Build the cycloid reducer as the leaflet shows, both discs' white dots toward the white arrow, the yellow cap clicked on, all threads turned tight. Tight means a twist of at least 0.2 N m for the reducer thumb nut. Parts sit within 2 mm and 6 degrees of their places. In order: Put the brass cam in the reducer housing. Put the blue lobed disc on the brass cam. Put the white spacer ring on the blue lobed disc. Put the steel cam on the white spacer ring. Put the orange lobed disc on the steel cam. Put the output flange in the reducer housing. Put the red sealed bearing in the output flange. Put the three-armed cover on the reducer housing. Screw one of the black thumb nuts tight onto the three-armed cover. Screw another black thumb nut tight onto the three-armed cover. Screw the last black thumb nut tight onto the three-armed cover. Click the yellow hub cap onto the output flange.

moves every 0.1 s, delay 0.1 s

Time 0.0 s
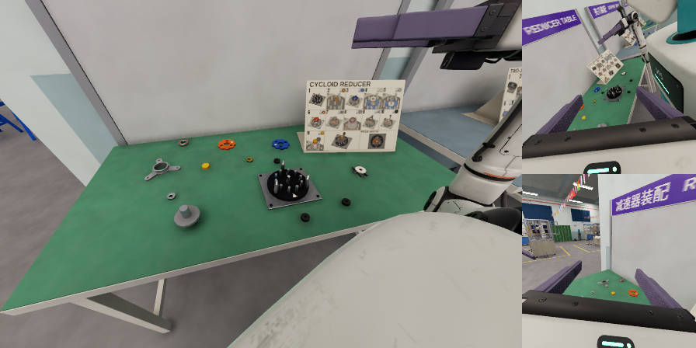C542 R536508342408507538539515591128e602578307 L453526262562529573566531431128e387578205

hold
B501500497
B505500488
B510500475
B515500463
R501500501 B519499453
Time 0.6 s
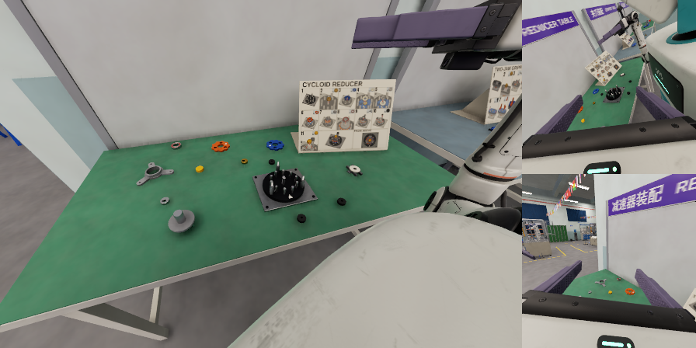C542 R536508342408507538539515591128e601578308 L453526262562529573566531431128e388578203

R501500500 L500500501 B522499444
B525498436
B527498430
B529498426
R501500500 L501500500 B530498424
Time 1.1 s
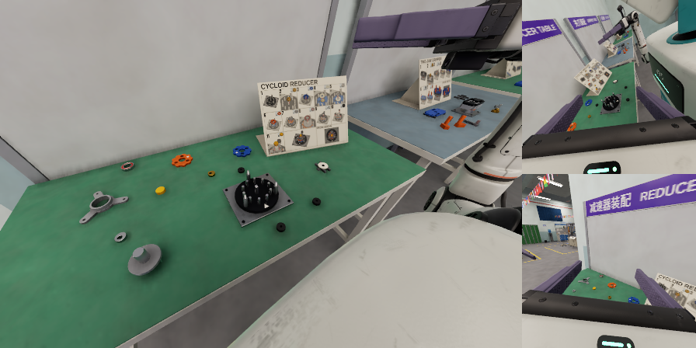C542 R537508342408507538539515591128e600578308 L453526263562529573566531431128e388578200

B529498424
B528498427
B527498431
B525498437
B522499445
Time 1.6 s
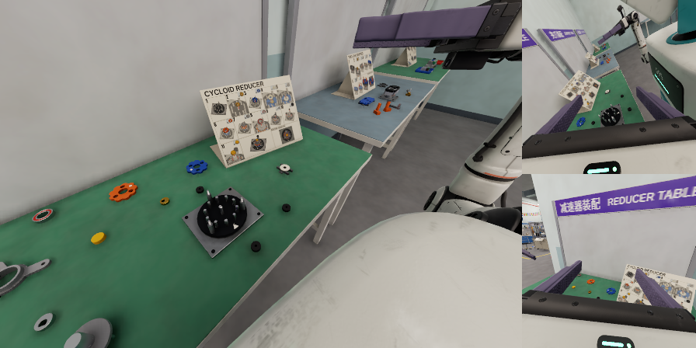C542 R537508342408507538539515591128e600578308 L453526263563529572566531431128e388577201

R500500500 B518500455
B513500465
R499500500 B509499476
L500500499 B504500489
R499500500
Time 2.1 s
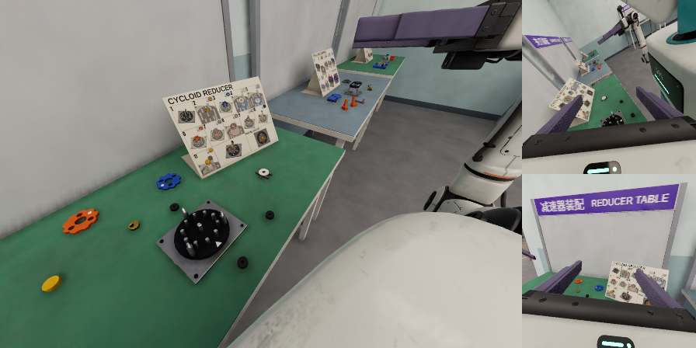C542 R537508342408507538539515591128e601578307 L453526263562529572566531431128e387577204

hold
hold
hold
hold
hold
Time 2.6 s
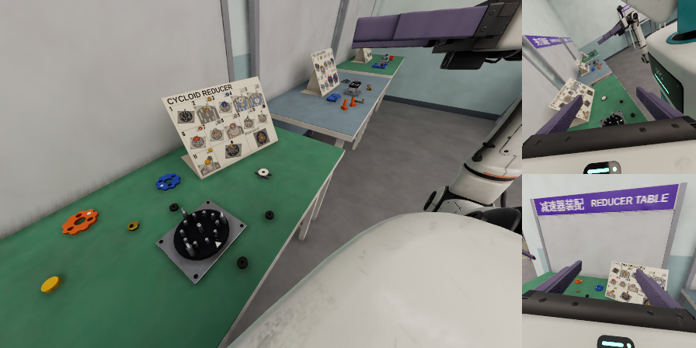C542 R536508342408507538539515591128e602578307 L453526262562529573566531431128e387578205

R494512497 L493508509497497501500
R488525495500500500497 L486518519494493503491
R483535494 L480525526492490504500
R479541495500500500494 L476529530490488504481
R475544500 L473533533487486505500
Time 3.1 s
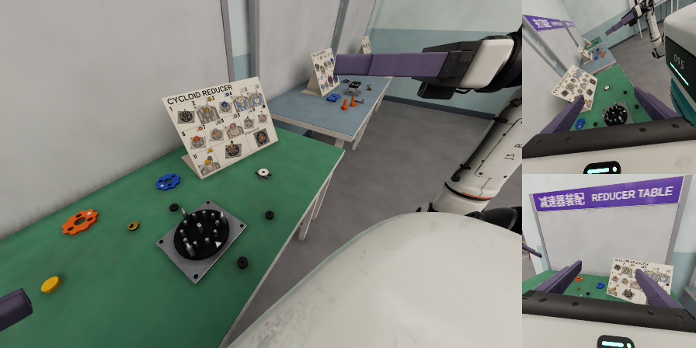C542 R531520340408506539539515591128e597587303 L446535271553539576572528436110e387578203

R471545506499500499491 L472536534486484505490e496492503
R469544513498501495500 L472537534486484504500
R469543518497504490500 L472537533486484503489
R471542521493508482500 L472537532486484503500
R474540522489511475495 L473537531486484502490
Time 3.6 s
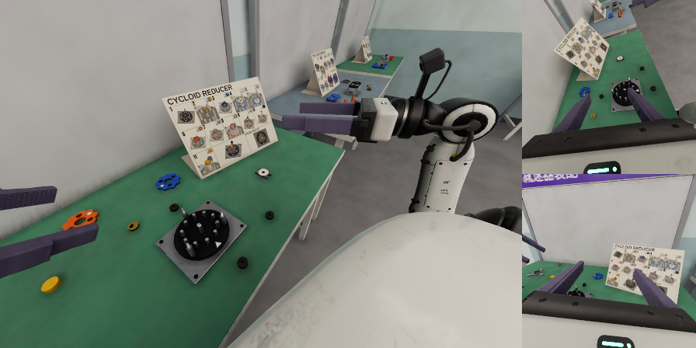C542 R514544346411517542544514588119e587602291 L431555290528562573586518452088e385574204

R477536522488512474500 L476536528487485501500
R480532521488512476497 L478534525488486501490
R486525517490510481500 L483526520491489500500
R493516512493507488500 L489517513494493500500
R495509507495505492500 L493511508496495500500e504503509
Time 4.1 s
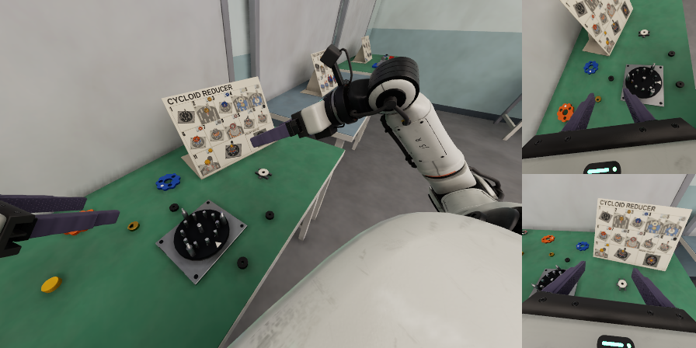C542 R503561356436559549565508576111e603572310 L420572303511577563595510471068e386572213

R496507506495504494500 L494509506497496500500
R498508507495504495500e501470509 L495510507497496500500
R497509507495504494500e491487514 L495510507497496500500
R496509507496504494500e481500518 L494510507497496500500
R495508506496504494500 L494510507497496500500
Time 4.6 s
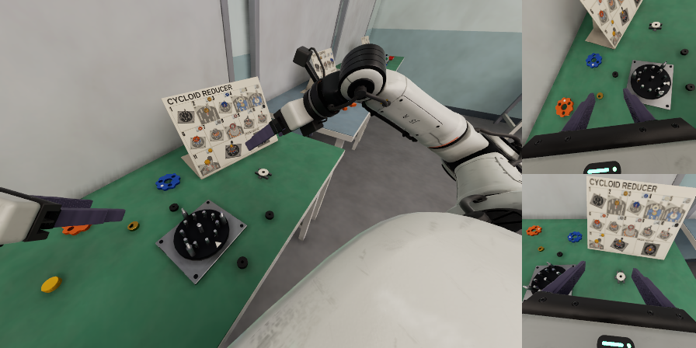C542 R501566359447571547571506570111e603553318 L417578307506581558597508478068e388573217

R492515508492505491497 L491516510494494499490
R487525512486508486500 L486526516491490498500
R484531514483510482500e435505532 L482535522489487497482
R486533511484510483500e449494522 L481540523488487497500
R490530507487508487500e468490513 L483540521489488497500
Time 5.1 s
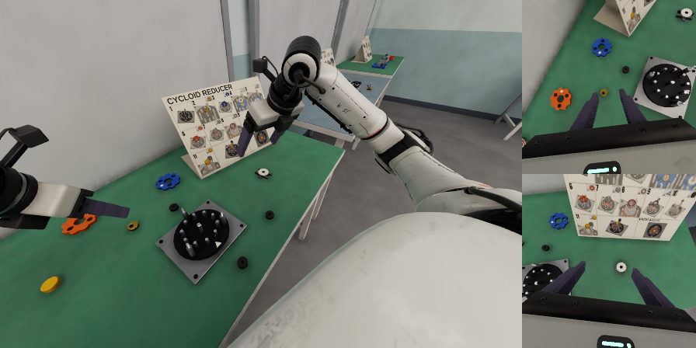C542 R495578365473590534581502559111e578559332 L410591315501589545600502494050e391573223

R496526503493505493500e490491505 L487537516493492498500
R500519501497502498500e504495500 L491532511497496500500
R501509500e506498499 L496524505
L499516502
R500500500 L499509500501500500500
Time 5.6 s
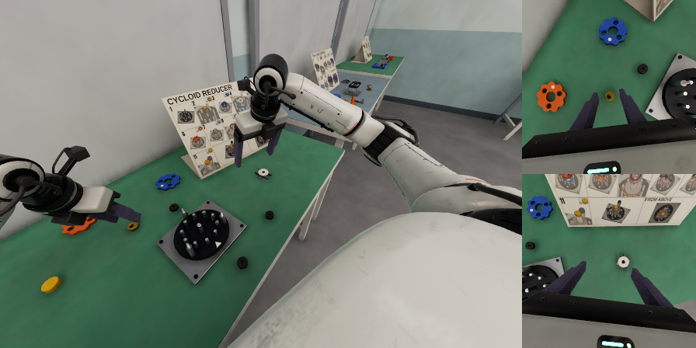C542 R493588366484595526585500553108e570556336 L405608321499593536600500503050e396575229

L500504500
hold
hold
hold
L501505500500499500500
L501510501
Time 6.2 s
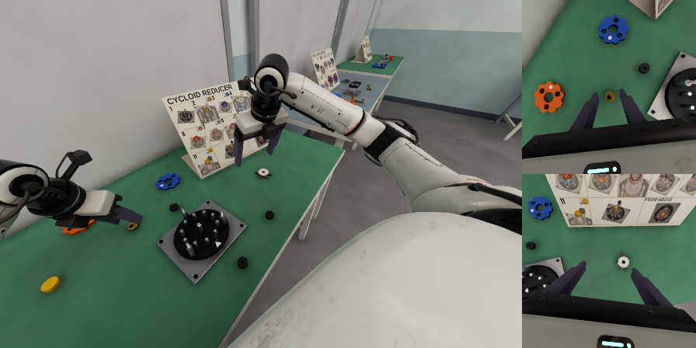C542 R493588366483595526585500553108e571556336 L404610322499593536600500504050e396576228

L501512501500499500500
L500510500
L500508500
L500506500
L500504500
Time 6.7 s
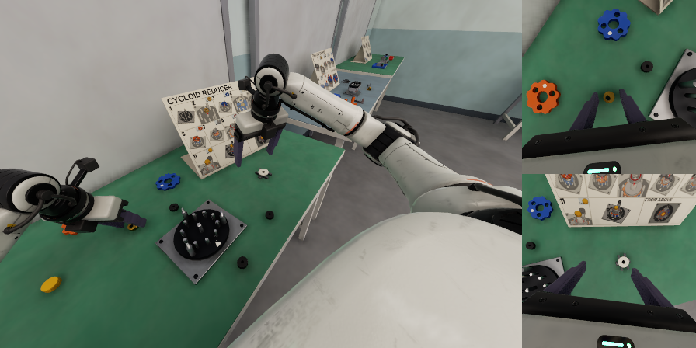C542 R493588366483595526585500553108e571556336 L405615322498593536600500505050e397578227

hold
hold
L500499500500500500466
hold
hold
hold
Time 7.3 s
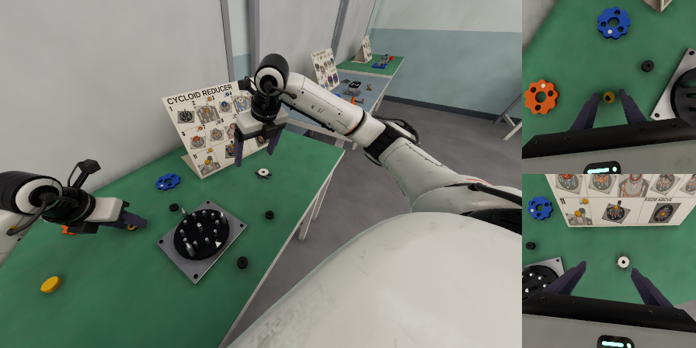C542 R493588366483595526585500553108e571556336 L405616322498593536600500505042e397579227

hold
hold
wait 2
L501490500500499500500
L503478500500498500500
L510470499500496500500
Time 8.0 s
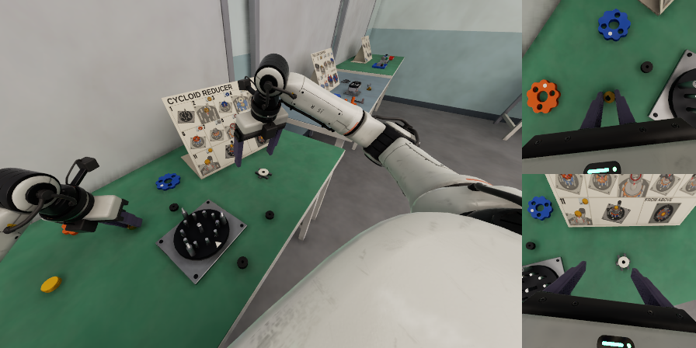C542 R493588366483595526585500553108e571556336 L405613322498593536600500506026e397578227

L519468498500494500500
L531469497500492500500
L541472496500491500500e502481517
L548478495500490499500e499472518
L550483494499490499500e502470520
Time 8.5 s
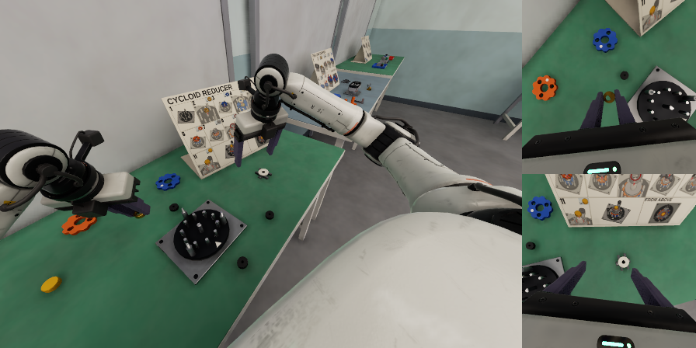C542 R493588366483595526585500553108e571556336 L421597320492593537598500520026e398571235

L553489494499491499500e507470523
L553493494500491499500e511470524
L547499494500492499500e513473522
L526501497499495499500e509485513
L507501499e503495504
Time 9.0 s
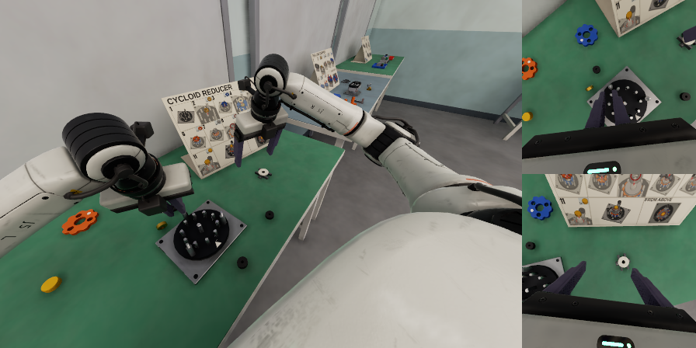C542 R493588366483595526585500553108e571556336 L448593317486593534593500536016e402554248

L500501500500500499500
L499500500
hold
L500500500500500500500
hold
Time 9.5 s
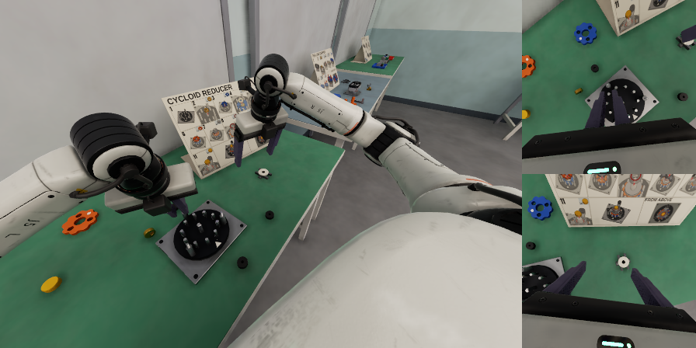C542 R493588366483595526585500553108e571556336 L448593317487593534593499537016e402554248

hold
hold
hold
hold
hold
